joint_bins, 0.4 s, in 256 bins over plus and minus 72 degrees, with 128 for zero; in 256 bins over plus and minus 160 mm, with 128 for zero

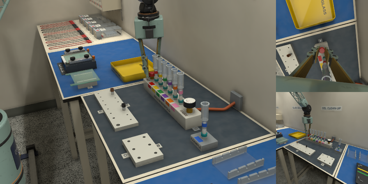R joints 2 31 103 0 46 110, 778 -26 87, 1 0 -100, 93 -38 0, 26. Torso joints 21. Base. Camera 307 -1204 600, 29 85 -44, 93 -35 -7

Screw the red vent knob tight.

128 128 128 128 128 128 52 128 128 128 128
